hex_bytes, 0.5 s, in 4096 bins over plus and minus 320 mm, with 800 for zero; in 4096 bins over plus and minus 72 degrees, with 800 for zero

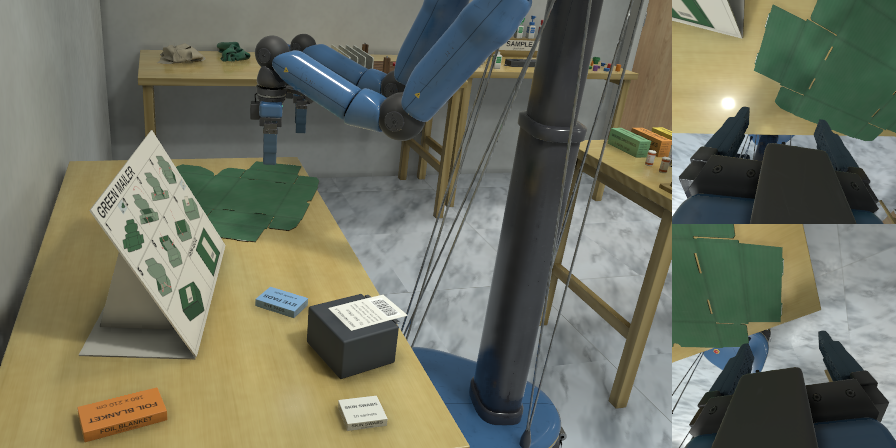R -72 539 1908, 0 100 0, -7 0 100, 94. L -121 480 1451, 0 100 0, -8 0 100, 94. Base. Camera 671, 3 41 91, 100 -6 0

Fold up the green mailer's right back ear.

8008008008008008000007FF8037FD8008008000009AE61B708
